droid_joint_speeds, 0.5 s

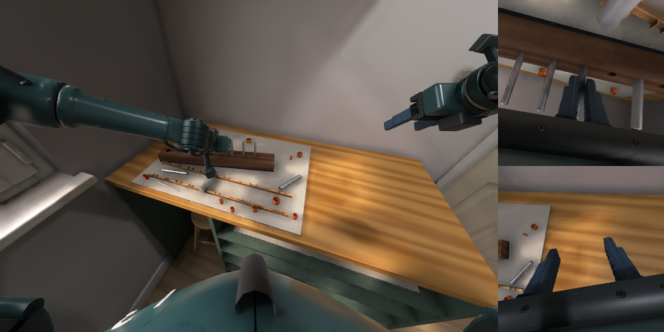R joints 121 79 -97 120 -99 78 42, 471 -351 233, 64 -1 -77, 0 -100 1, 60. L joints 113 30 -127 107 -130 50 -87, 581 117 73, 71 -8 -70, 10 99 -1, 10. Torso joints 266. Base. Head 1 42. Camera 112 2 419, 74 2 -67, 3 -100 0

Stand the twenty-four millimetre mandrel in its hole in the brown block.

[0.00, 0.00, 0.00, 0.00, 0.00, 0.00, 0.00, 0.46, 0.00, -0.01, 0.00, 0.00, 0.00, 0.00, 0.00, 0.72, 0.000, 0.000, 0.000, 0.000, 0.00, 0.00]
